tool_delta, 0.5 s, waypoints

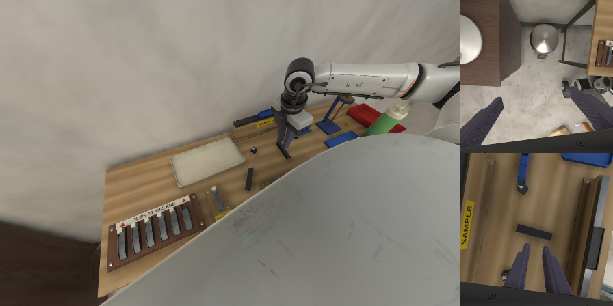R 201 430 386, 14 99 8, 43 1 -90, 24. L -549 187 -151, 0 100 0, 82 0 57, 128. Base. Head -35 52. Camera 1312, 0 79 61, 100 0 0

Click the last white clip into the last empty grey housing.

R648534523492507560500 L500500500500500500500 B500500500
